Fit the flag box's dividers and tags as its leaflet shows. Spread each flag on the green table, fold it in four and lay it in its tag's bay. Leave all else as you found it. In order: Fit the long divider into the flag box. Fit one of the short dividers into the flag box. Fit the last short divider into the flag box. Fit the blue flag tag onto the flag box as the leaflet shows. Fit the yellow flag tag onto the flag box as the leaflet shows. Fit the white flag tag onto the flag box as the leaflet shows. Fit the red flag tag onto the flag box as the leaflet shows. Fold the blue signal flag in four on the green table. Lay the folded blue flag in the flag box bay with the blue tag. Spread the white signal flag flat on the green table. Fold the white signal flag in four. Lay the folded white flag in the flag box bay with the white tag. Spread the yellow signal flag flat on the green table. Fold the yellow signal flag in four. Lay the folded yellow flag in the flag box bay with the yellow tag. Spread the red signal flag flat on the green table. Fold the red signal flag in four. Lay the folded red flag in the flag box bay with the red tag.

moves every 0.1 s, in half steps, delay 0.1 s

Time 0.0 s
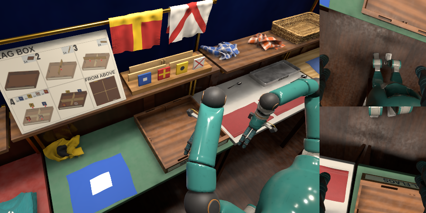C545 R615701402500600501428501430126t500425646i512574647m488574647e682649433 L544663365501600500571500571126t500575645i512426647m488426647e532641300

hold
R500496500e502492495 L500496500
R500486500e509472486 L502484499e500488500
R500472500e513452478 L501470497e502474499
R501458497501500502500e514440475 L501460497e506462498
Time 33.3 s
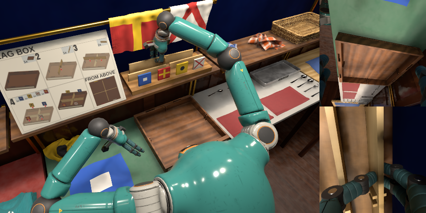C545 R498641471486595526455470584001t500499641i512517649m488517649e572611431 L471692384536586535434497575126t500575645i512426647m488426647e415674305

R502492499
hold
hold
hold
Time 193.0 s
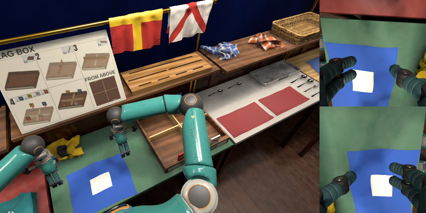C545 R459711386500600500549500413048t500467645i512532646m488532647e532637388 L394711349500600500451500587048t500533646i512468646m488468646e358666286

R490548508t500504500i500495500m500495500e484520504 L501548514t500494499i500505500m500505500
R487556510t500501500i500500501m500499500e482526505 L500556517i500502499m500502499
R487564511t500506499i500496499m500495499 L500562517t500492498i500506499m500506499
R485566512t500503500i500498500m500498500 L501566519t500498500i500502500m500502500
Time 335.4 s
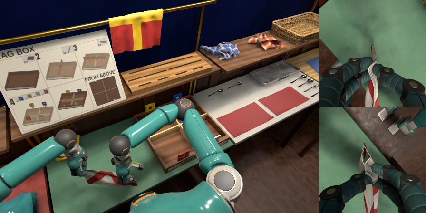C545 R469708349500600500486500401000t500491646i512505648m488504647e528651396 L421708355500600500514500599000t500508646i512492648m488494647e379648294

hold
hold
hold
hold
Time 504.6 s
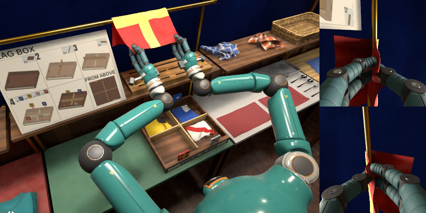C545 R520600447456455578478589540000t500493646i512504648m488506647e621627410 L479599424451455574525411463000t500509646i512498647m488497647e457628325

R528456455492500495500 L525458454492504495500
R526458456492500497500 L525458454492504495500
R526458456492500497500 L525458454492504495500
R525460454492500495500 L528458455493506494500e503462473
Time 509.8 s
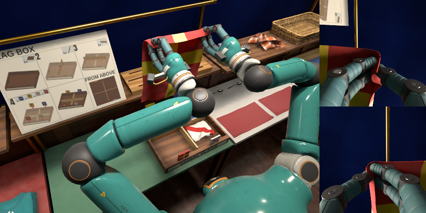C545 R540575412451486586493599512000t500493646i512504647m488506647e632604396 L498575388452486586507401487000t500509646i512498647m488497647e461605309

hold
hold
hold
hold
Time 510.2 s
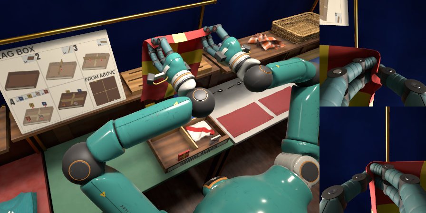C545 R540575412451486586493599512000t500493646i512504647m488506647e632604396 L498575388452486586507401487000t500509646i512498647m488497647e461605309

R501526497489500494500 L499524498489500494500
R500552494479500489500 L498552494479500489500
R499568492473500485500 L500570494473500485500
R500578494469500482500 L498576494469500482500
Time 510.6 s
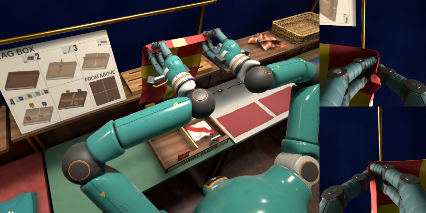C545 R540583411451497587498600503000t500493646i512504647m488506647e631605397 L498583388451497587502400497000t500509646i512498647m488497647e460606309

R500584494467500481500 L498582494467500481500
R500584494465500481500e495504504 L497584493465500481500e493502492
R499584492465500481500e495504504 L497586493465500481500e494496485
R499584492465500481500i500489495 L499584492466500479500e493500488
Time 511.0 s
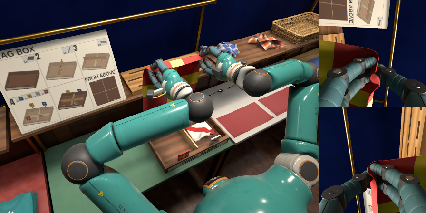C545 R540601410453525584512597478000t500493646i512504647m488506647e630606398 L497601386452525584488403522000t500509646i512498647m488498647e458607308

R500586494464500480500 L500588494464500480500e494500490
R500584494467500481500 L498584494465500481500e492506495
R500572494470500484500 L500570494470500484500e492510501
R498562494473500485500 L498564494475500484500
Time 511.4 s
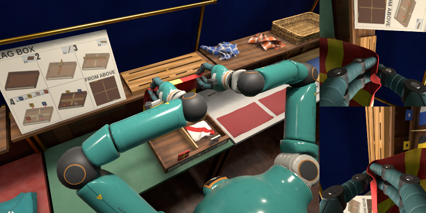C545 R540620408458551575525586455000t500493646i512504647m488506647e628609400 L497620384458551575475414545000t500509646i512498647m488498647e457608308

R498552494476500488500 L498554494477500485500
R498554494478500487500 L498554494478500487500
R498556494478500487500 L499554496476500488500
R499554496478500487500 L499554496476500488500
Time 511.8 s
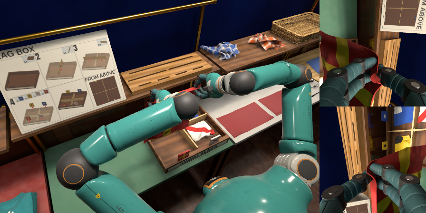C545 R540633406464568564533574441000t500493646i512504647m488505647e625612403 L497633382464567564467426559000t500509646i512498647m488498647e455612309

R499550496479500489500 L499550496478500487500
R499544496481498490500 L499546496480500488500
R500536496484498491500 L499536496486500492500
R501526497489500494500 L499528498489500494500
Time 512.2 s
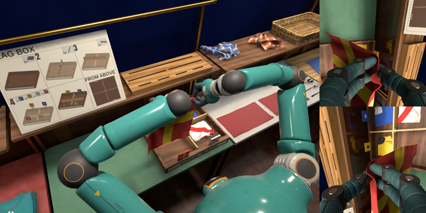C545 R540643405470579553539561431000t500493646i512504647m488505647e624616405 L497643381470580553461439569000t500509646i512498647m488498647e453616311

R499514498494500496500 L499514498
hold
hold
hold
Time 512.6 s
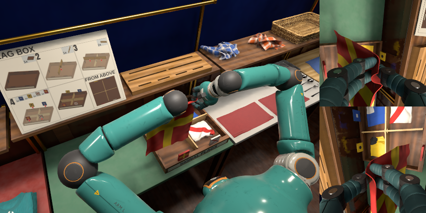C545 R540646405472582550541557429000t500493646i512504647m488505647e623616405 L497646381472582550459443571000t500509646i512498647m488498647e453617311

B500501500
B501504500
B503508500
B504513500
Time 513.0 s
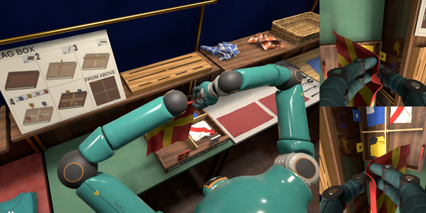C545 R539646405472582550540557429000t500493646i512504647m488505647e621616405 L496646380472582550460443571000t500509646i512498647m488498647e451617311

B504518500
B505522500
B506526500
B507529500
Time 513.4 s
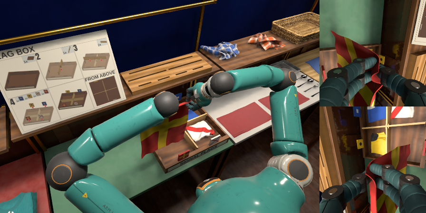C545 R531646402472582550540557429000t500493646i512504647m488505647e612616402 L488646378472582550460443571000t500509646i512498647m488498647e442617308

B508532500
R498500501 B509534500
B509535500
B509537500
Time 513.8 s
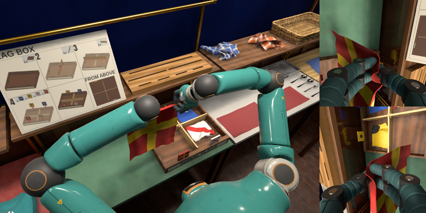C545 R517646399472582550541557429000t500493646i512504647m488505647e598616399 L474646374472582550460443571000t500509646i512498647m488498647e428617305

B510538500
B510538500
B510537500
B509537500
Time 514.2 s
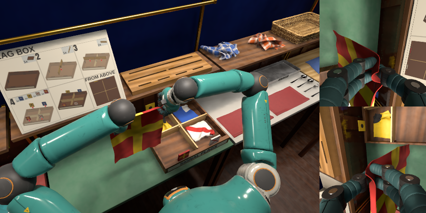C545 R500646394472582550541557429000t500493646i512504647m488505647e582616394 L457646370472582550459443571000t500509646i512498647m488498647e412617300

B509535500
B508533500
B508531500
B507528500
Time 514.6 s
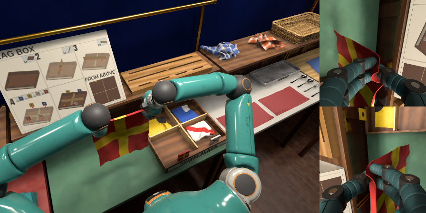C545 R485646390472582550541557429000t500493646i512504647m488505647e567616390 L443646366472582550459443571000t500509646i512498647m488498647e397617296

B506524500
B505520500
B504516500
L503500501 B503512500
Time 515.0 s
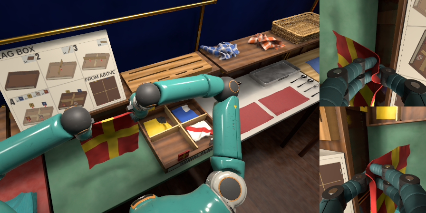C545 R475646387472582550541557429000t500493646i512504647m488505647e558616388 L433646363472582550459443571000t500509646i512498647m488498647e388617294

B502507500
hold
hold
hold
